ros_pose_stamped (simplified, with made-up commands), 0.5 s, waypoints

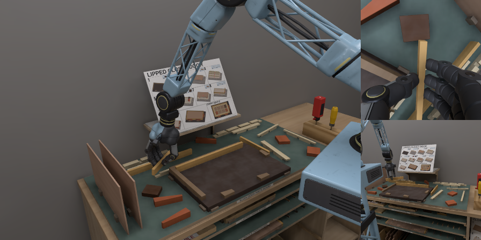R 785 112 971, 21 6 -98, 92 32 22, 6, tips 0 -14 176, 30 15 178, 0 15 178, -30 15 178. Base. Camera -25 807 1610, 65 -65 -40, -72 -69 -5
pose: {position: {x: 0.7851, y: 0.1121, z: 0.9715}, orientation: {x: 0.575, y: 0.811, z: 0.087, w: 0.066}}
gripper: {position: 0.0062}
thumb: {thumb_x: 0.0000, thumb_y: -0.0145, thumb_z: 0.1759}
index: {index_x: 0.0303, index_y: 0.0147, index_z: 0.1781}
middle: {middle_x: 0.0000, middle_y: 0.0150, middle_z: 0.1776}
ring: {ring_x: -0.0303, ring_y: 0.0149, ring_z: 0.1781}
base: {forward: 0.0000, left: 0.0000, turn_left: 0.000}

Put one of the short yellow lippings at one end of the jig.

pose: {position: {x: 0.6930, y: 0.0871, z: 0.9876}, orientation: {x: 0.336, y: 0.930, z: 0.141, w: 0.053}}
gripper: {position: 0.0000}
thumb: {thumb_x: 0.0000, thumb_y: 0.0088, thumb_z: 0.1640}
index: {index_x: 0.0303, index_y: 0.0010, index_z: 0.1730}
middle: {middle_x: 0.0000, middle_y: 0.0034, middle_z: 0.1729}
ring: {ring_x: -0.0303, ring_y: 0.0014, ring_z: 0.1732}
